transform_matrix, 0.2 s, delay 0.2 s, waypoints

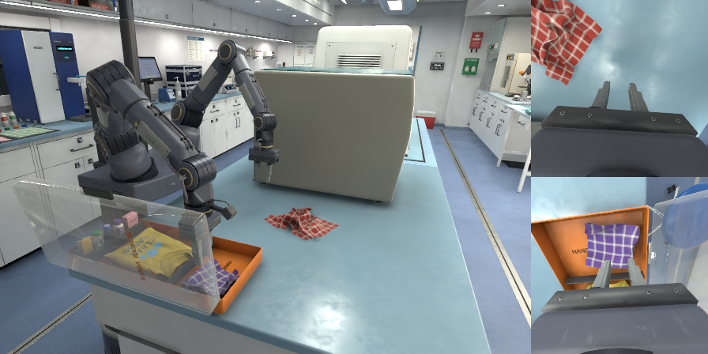R 527 -428 107, 0 2 -100, -3 -100 -2, 30. L 465 112 121, 0 -7 -100, -100 1 0, 34. Base. Camera 932 -1031 579, -35 87 -34, 93 38 2
right matrix: 1.000 -0.030 0.001 0.527 -0.030 -0.999 0.024 -0.428 0.000 -0.024 -1.000 0.107; gripper: 0.030
left matrix: -0.009 -1.000 -0.003 0.465 -0.998 0.009 -0.069 0.112 0.069 0.002 -0.998 0.121; gripper: 0.034
base: 0.000 0.000 0.000

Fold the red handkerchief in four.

right matrix: 0.965 -0.261 0.001 0.530 -0.261 -0.965 0.032 -0.383 -0.007 -0.031 -0.999 0.117
left matrix: -0.009 -1.000 -0.002 0.455 -0.998 0.009 -0.070 0.114 0.070 0.001 -0.998 0.121
